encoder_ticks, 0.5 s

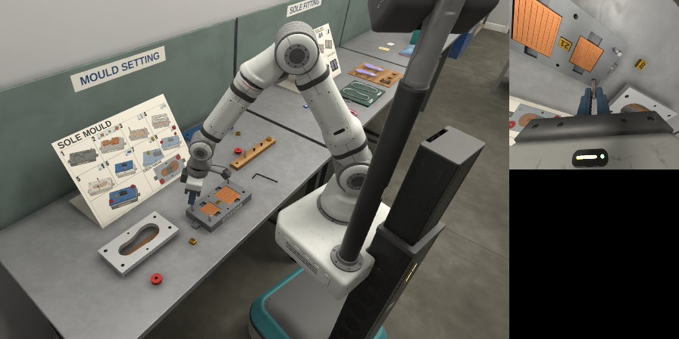R joints -48 28 121 0 20 0, 386 360 80, 13 14 -98, -74 67 0, 9. Torso joints 478. Base. Camera -323 750 885, 56 -52 -64, -64 -77 6
1505,2362,3426,2052,2279,2044,9,478,0,0,2048

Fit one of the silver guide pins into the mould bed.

1505,2370,3427,2052,2270,2043,0,478,0,0,2048
